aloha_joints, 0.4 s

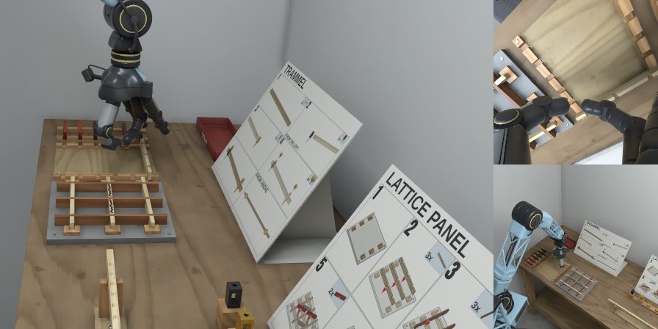R joints 28 27 14 120 -13 34 -39, 591 -157 57, 0 -1 -100, 83 56 -1, 16, tips 0 -21 158, 30 123 158, 0 18 160, -30 123 158. Torso joints 490. Camera 115 -1386 569, 51 78 -38, 86 -50 11
[0.493, 0.480, 0.251, 2.089, -0.219, 0.596, -0.676, 0.11, 0.000, -0.021, 0.158, 0.030, 0.123, 0.158, 0.000, 0.018, 0.160, -0.030, 0.123, 0.158, 0.490]

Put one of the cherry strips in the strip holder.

[0.703, 0.466, 0.323, 2.130, -0.271, 0.579, -1.064, 0.11, 0.000, -0.021, 0.158, 0.030, 0.125, 0.157, 0.000, 0.018, 0.160, -0.030, 0.126, 0.156, 0.490]
